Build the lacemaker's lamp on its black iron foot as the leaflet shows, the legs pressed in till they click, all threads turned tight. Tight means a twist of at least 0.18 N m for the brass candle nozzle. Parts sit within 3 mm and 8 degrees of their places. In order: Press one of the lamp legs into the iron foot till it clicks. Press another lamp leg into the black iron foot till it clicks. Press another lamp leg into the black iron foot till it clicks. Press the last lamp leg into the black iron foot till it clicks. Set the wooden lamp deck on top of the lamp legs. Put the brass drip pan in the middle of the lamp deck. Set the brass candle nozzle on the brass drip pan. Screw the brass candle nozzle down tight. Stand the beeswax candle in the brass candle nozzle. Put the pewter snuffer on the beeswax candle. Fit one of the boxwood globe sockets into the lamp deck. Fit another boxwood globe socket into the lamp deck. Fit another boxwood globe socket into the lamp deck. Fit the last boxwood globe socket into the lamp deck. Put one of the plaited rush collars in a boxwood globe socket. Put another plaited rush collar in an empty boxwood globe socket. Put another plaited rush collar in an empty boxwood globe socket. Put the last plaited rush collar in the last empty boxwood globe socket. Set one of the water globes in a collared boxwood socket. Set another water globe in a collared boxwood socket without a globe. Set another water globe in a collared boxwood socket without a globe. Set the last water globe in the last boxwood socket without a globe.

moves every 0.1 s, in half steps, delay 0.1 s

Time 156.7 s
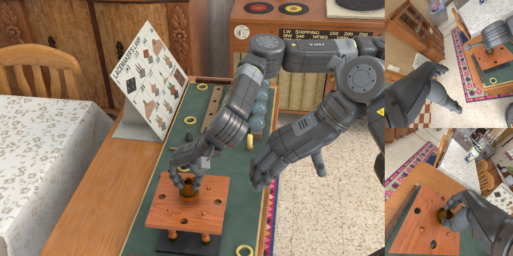C538 R482698446500600500416500555020t514527624i523563625m506563625r490542556l478541551e537645504 L532639390500600500600500505096t515512623i521394624m504394625r487393622l472396602e586631331

R504498501501582499500
R504498501501564499500
R507498501501540499500
hold
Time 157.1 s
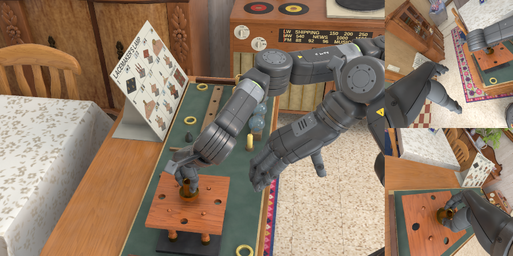C538 R482698446500600500449500586020t514528624i523563625m506563625r490542556l478541551e540647490 L532639390500600500600500505096t515512623i521394624m504394625r487393622l472396602e586630331

hold
R504498501t501513497i499494499
Rt501506499i500497500m500496499
Rt500499500i500500499m500501500
Ri500501500
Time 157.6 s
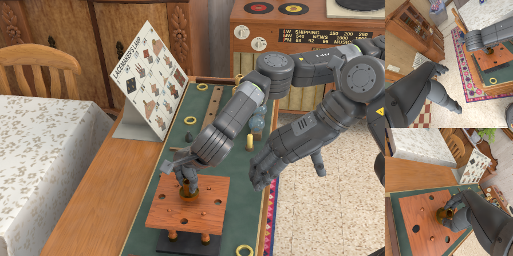C538 R483698446500600501450500587023t515527624i524564625m507565625r490542556l478541551e540647489 L532639390500600500600500505096t515512623i521394624m504394625r487393622l472396602e586630331

Rt500498500i500502500m500502500
Rt500498500i500502500m500502500
Rt500496500i500503500m500503500
Rt500498500
hold
Ri500502500m500502500r500500503l500500503
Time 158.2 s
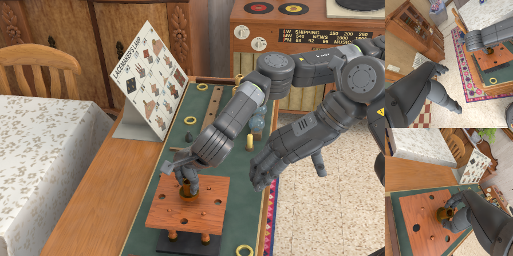C538 R483698446501600500450500587030t515523624i524568625m507568625r490542556l478541551e540647489 L532639390500600500600500505096t515512623i521394624m504394625r487393622l472396602e586630331

Rr500499504l500499503
R503496503500488500500r500500505l501498506
R503496503499470501500i500501500r500500504l500499504
R500496503499446501500r500500504l500500503e487486558
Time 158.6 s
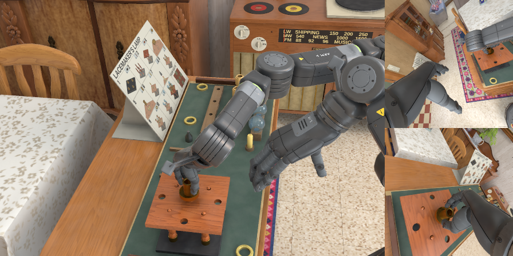C538 R483698445500600500443500582031t515523624i524570625m507570625r490542561l479540556e539647492 L532639390500600500600500505096t515512623i521394624m504394625r487393622l472396602e586630331

R501498504499426499500r500500502l500500502
R501498504499406499500r500500502
R503498503500394500500e494488605
R503496503499388501500r500499501l500500501
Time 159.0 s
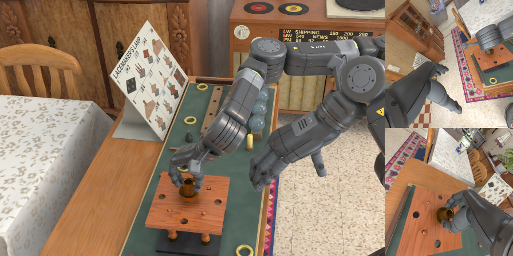C538 R483698446501600501407500537032t515523624i524570625m507570625r490542564l478540558e537645510 L532639390500600500600500505096t515512623i521394624m504394625r487393622l472396602e586630331

R503496503499386499500r500499501
R501498501499388499500e510514589
R501498501497388500500r500499501
R501498501497394500500l501499501e508514554
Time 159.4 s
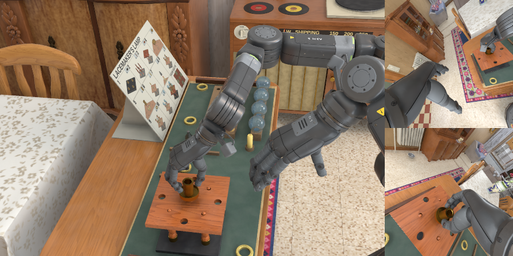C538 R483698446501600502407501463032t515523624i524570625m507570625r490541565l478540559e538646527 L532639390500600500600500505096t515512623i521394624m504394625r487393622l472396602e586631331

R500496503497404500500
R500496503497410500500
R500498503497412500500
R501498501497412500500
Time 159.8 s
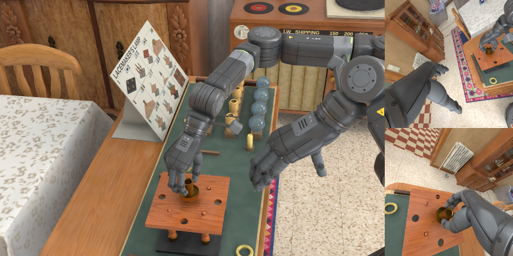C538 R483698446500600501447501415032t515523624i524570625m507570625r490540566l479539560e539651531 L532639390500600500600500505096t515512623i521394624m504394625r487393622l472396602e586631331

R501498501500410500500
R501498501500408500500
R501498501499414501500
R504498501499430501500
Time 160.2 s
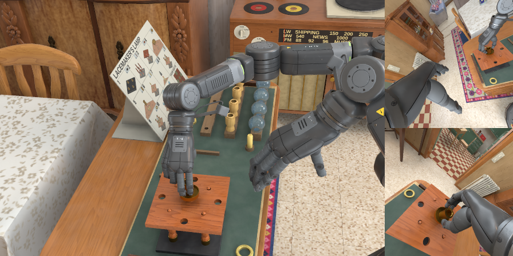C538 R483698446500600501503501400032t515523624i524570625m507570625r490540566l479539560e537657519 L532639390500600500600500505096t515512623i521394624m504394625r487393622l472396602e586631331

R504498501500454500500
R503498503500478500500
hold
hold
